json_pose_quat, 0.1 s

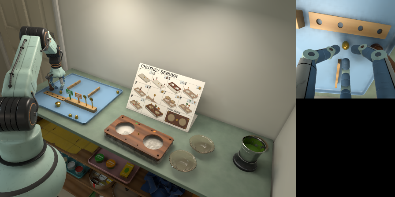R 494 396 53, 0 0 -100, 32 95 0, 26, tips 0 -22 147, 18 11 147, -18 11 147. Base. Camera -316 -653 831, 74 36 -56, 48 -88 7
{"arm": {"position": [0.494, 0.396, 0.053], "rotation": [0.001, -0.161, -0.987, -0.001], "gripper": 0.026, "thumb": [0.000, -0.022, 0.147], "index": [0.018, 0.011, 0.147], "middle": [-0.018, 0.011, 0.147]}, "base": [0.000, 0.000, 0.000]}

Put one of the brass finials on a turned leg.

{"arm": {"position": [0.494, 0.396, 0.037]}}
